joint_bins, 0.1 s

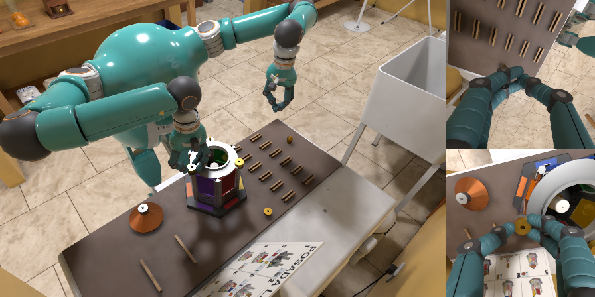R joints 122 63 -77 110 111 -93 -6, 430 -121 188, -1 -2 -100, 16 99 -2, 15, tips 0 -16 145, 12 16 146, -12 16 147. L joints 112 81 -64 117 -68 100 -97, 413 226 202, 0 1 -100, -95 -32 0, 0, tips 0 4 145, 12 -4 146, -12 -5 146. Torso joints 427. Base. Camera 847 -362 777, -51 44 -74, 65 76 0

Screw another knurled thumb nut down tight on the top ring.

131 129 124 128 129 130 170 1 128 128 128 128 128 128 128 128 128 128 128 128 128 128 128 128 0 128 128 128 128 128 128 128 128 128 128 128 128 128
